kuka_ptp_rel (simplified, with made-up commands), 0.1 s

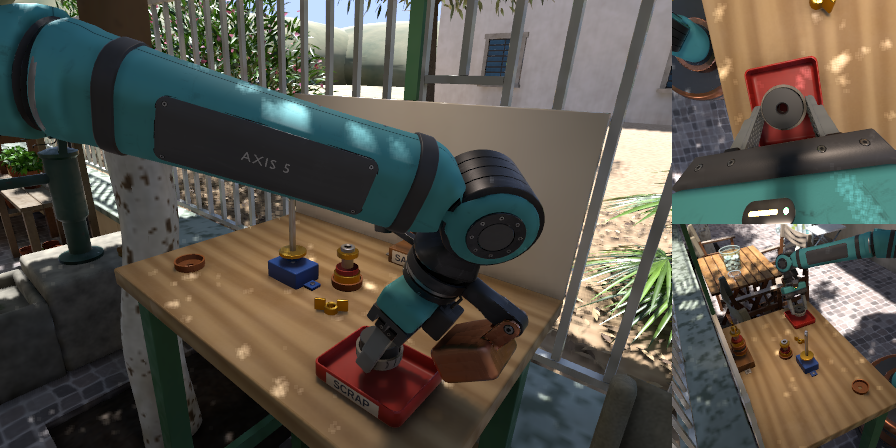R joints 25 5 101 17 93 40, 607 -181 53, -17 39 -91, 92 40 0, 58. Camera 369 -516 366, 42 84 -35, 90 -45 2

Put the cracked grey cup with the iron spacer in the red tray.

PTP_REL {A1 -0.02, A2 0.20, A3 0.68, A4 0.00, A5 -0.85, A6 -0.23}
GRIP(46.6)
